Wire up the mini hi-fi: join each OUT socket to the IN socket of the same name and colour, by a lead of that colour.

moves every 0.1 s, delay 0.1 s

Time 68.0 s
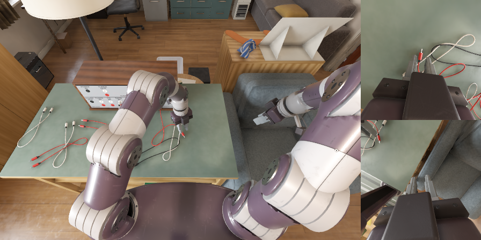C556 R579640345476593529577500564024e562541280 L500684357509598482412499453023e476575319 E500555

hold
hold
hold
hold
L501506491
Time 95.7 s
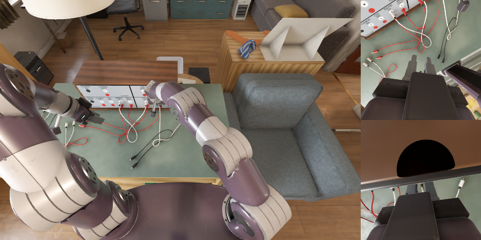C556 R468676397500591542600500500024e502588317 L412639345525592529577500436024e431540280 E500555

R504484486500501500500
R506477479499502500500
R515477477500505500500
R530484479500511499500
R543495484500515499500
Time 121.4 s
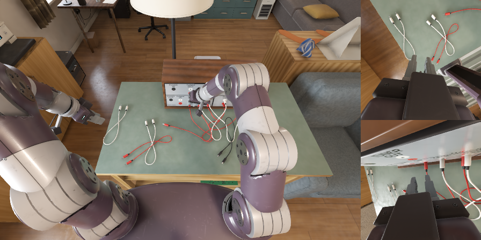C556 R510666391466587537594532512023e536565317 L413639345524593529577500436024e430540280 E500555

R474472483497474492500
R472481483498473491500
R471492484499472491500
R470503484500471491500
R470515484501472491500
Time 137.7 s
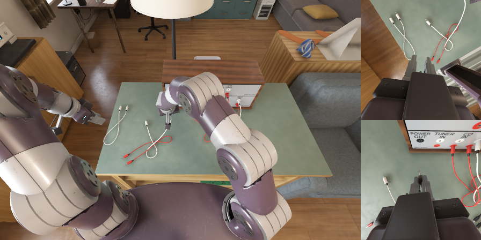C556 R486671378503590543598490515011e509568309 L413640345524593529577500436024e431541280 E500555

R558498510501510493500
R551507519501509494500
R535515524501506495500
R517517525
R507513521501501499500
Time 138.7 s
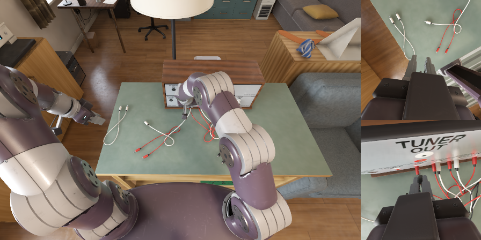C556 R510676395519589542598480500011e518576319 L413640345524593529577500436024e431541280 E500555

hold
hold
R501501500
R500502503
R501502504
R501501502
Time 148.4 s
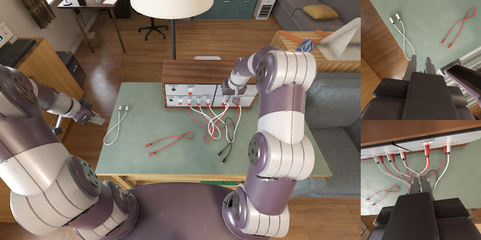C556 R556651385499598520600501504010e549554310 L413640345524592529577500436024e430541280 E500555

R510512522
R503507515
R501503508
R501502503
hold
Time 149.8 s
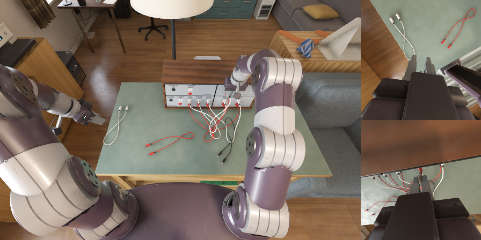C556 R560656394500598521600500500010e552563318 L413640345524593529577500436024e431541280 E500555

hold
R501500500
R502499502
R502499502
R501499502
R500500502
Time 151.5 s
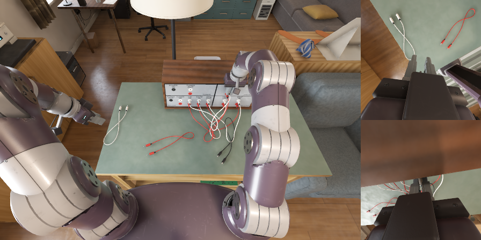C556 R560655400500598519600500500010e553569323 L413640345524592529577500436024e431541281 E500555

R500500508
hold
hold
R500500501
R500500498
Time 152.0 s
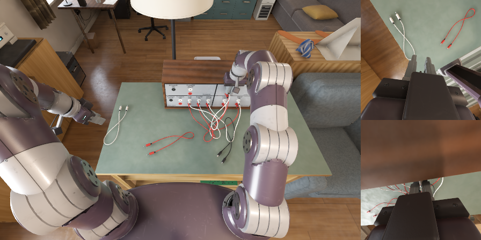C556 R560655401500598519600500500010e553569323 L413640346524593529577500436024e430541281 E500555

R500500496
R500500496
R500500496
hold
hold
R500500496500500500513
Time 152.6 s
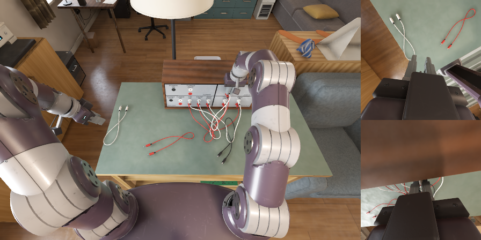C556 R561655400500598521600500500010e553568321 L413640345524593529577500436024e431541279 E500555

hold
hold
hold
R500500497
R500493495
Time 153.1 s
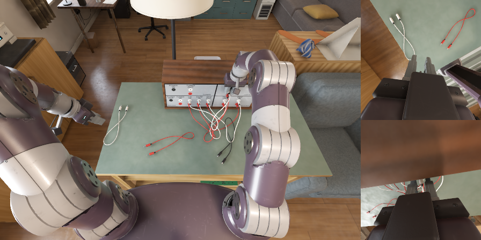C556 R561655400500598520600500500023e553567321 L413640345524593529577500436024e431541279 E500555

R498485491500499500500
R491479484501495500500
R482478477501490500500
R470486473502484501500
R460496472502479501500
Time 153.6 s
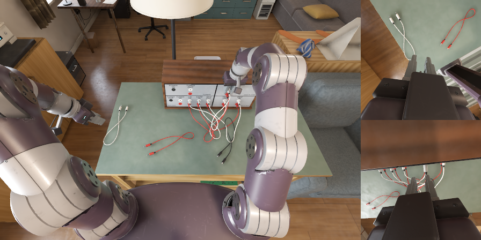C556 R553646391497597522599500514023e549556312 L413640345524593529577500436024e431541280 E500555

R455504474502476501500
R453507476502476501500
R453510476502475502500
R454511476502475502500
R454512476502475503500
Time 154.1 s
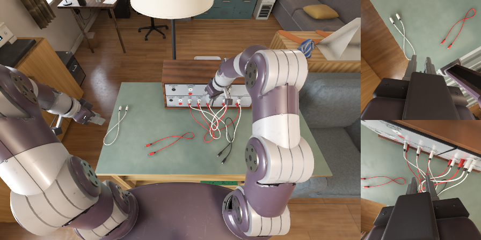C556 R528650379486596523583499556023e541551306 L413640345524593529577500436024e431541280 E500555

R454513477502475503500
R454513477502475503500
R454513477502475503500
R454513476501475503500
R455514476501475503500
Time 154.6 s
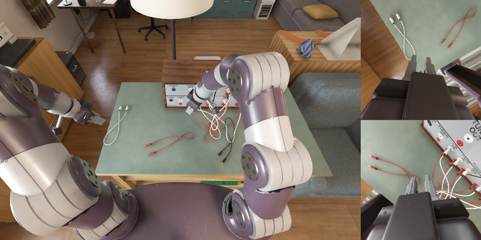C556 R504656368473595516549499587023e532553305 L413640345524593529577500436024e431541280 E500555

R455514476501475504500
R455514477500475504500
R455515476500475504500
R456516476500476504500
R457516477500476504500
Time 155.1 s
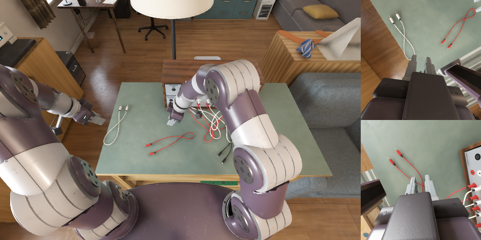C556 R480664356464593502506500600023e521559306 L413640345524593529577500436024e431541280 E500555

R457518477500475504500
R458521476500475504500
R460523477499477504500
R467524481499481503500
R477524486500486503500
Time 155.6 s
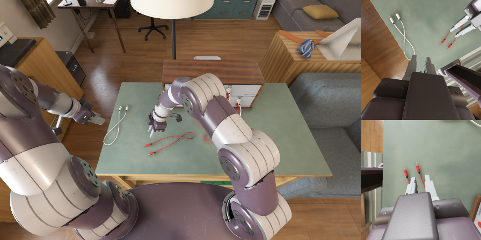C556 R458675345462591485464501593023e508572309 L413640345524593529577500436024e431541280 E500555

R487521491500492502500
R493516494500496502500
R497510496
R500505497
R501503498
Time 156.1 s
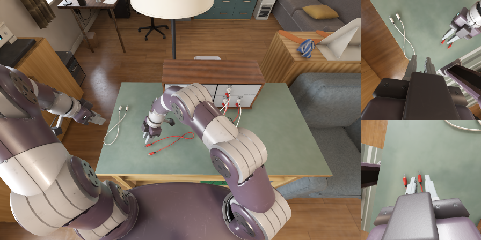C556 R454682343462591482456500590023e504579311 L413640345524593529577500436024e431541280 E500555

hold
R501500498500499500500
hold
hold
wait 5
R503508496500503500500
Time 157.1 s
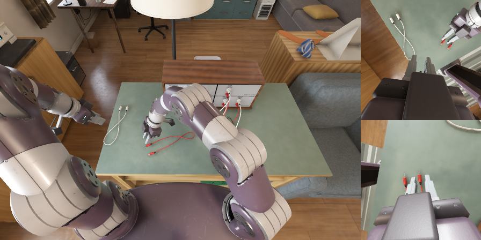C556 R454683343462591481456500590023e504579311 L413640345524593529577500436024e431541280 E500555

R505515494500504500500
R505519494500504500500
R503519496
R502515497501501501500
R501510498501501501500
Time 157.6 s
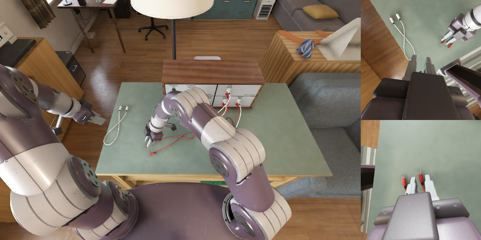C556 R455691342462591483460501592023e503584312 L413640345524593529577500436024e431541280 E500555

R501506498
R501506497
hold
hold
hold
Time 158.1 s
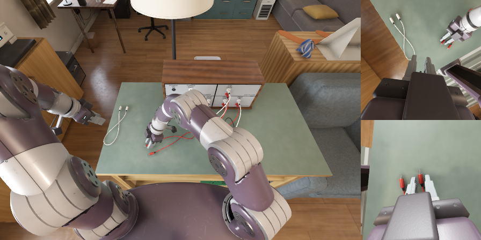C556 R455693342461591484461499592023e503586313 L413640345524593529577500436024e431541280 E500555

R501501497
R500500497
R500501497
R500502497
R500503497500500500477
hold
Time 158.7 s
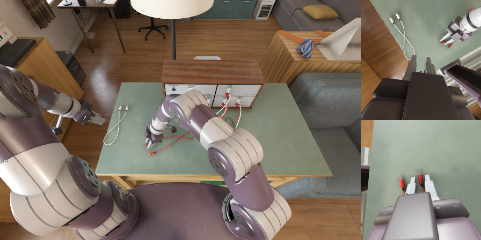C556 R455693342461591484461499592023e503586312 L413640345524593529577500436024e431541280 E500555

hold
hold
hold
hold
R501494496
R502483496500501500500
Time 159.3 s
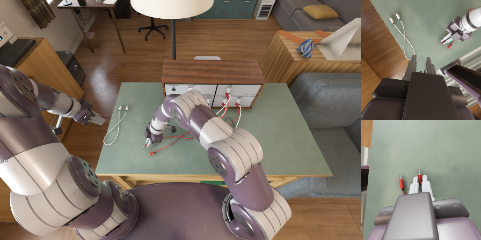C556 R455693342461591484461500592011e503585312 L413640345524593529577500436024e431541280 E500555

R501470499502503499500
R502461500503506496500
R504458502504512492500
R507461506504518489500
R510469510504523488500
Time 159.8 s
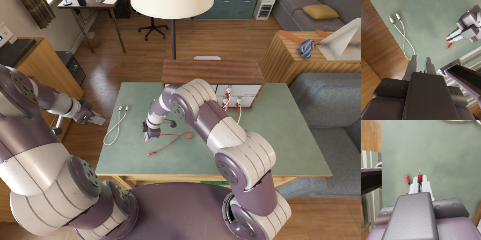C556 R457673344469595496478497598011e505568304 L413640345524593529577500436024e431541280 E500555

R514478513504526488500
R518486516503527489500
R521491518502527491500
R524495521502528492500
R526497522502528494500
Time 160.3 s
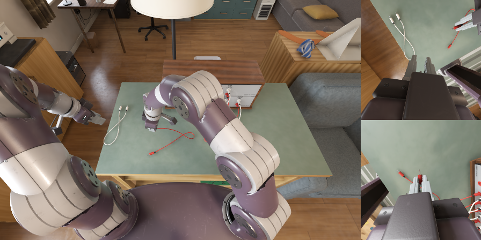C556 R466666353488599510526493596011e506562302 L413640345524593529577500436024e431541280 E500555

R528499522503528495500
R529500522503528496500
R529500522503528498500
R529500522504528499500
R529501521505528499500
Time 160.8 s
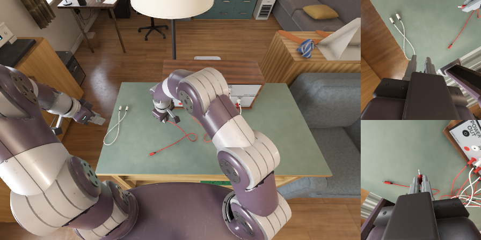C556 R481665366500598517570488570011e510563306 L413640345524593529577500436024e431541280 E500555

R528502520506527500500
R527503518508527500500
R525505516509526500500
R522508514511525501500
R518513514513523500500
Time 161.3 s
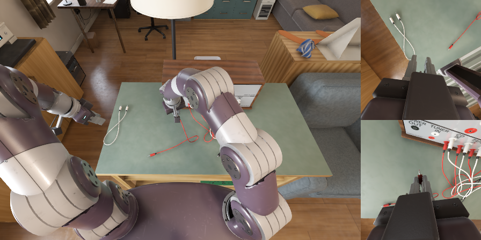C556 R493668376510595528595483527011e513566309 L413640345524593529577500436024e431541280 E500555

R513524517514519499500
R509532522514516499500
R506531525510510500500
R503524525505504500500
R503515521
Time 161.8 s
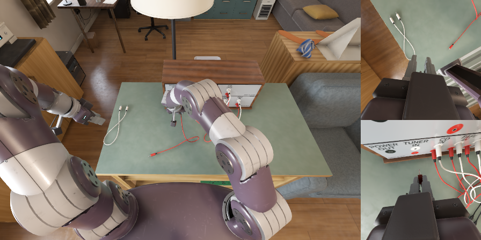C556 R497682389519589541598479500011e511581316 L413640345524593529577500436024e431541279 E500555

R502508514502500500500
R502504507
R502501502
hold
R502500498
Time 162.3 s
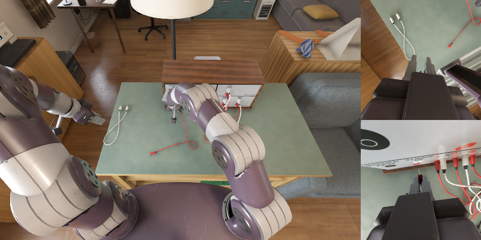C556 R497684394519589542598479500011e511586319 L413640345524593529577500436024e431541280 E500555

hold
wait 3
R501501501
R501502506
R501502506
R502501503
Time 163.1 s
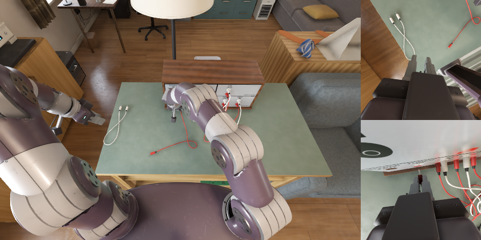C556 R497684396519589542598479500011e511588320 L413640345524593529577500436024e431541280 E500555

R502499501
R502499500
R502500501
R502500502
hold
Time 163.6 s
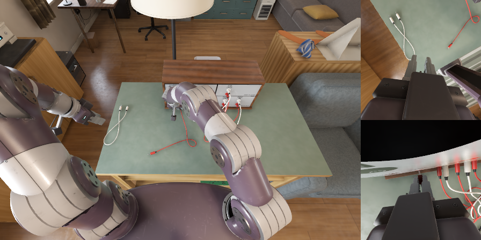C556 R497684399519589542598479500011e511589321 L413640345524592529577500436024e431541280 E500555

hold
hold
R503500502
R502500505
R502500506
R502499508
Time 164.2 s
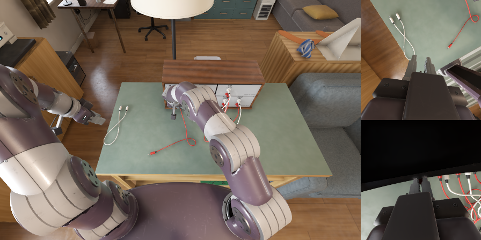C556 R497684400519589541598479500011e511591322 L413640345524592529577500436024e431541280 E500555

R503499509
R503499509
hold
hold
R503499500
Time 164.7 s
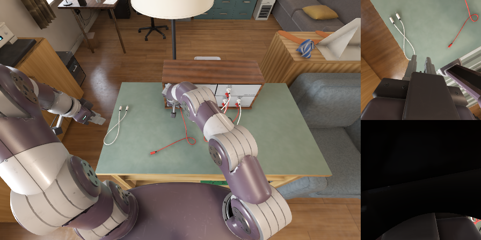C556 R497684402519589541598479500011e511592324 L413640346524592529577500436024e431541281 E500555

R503499497
R502499496
R502499495
hold
hold
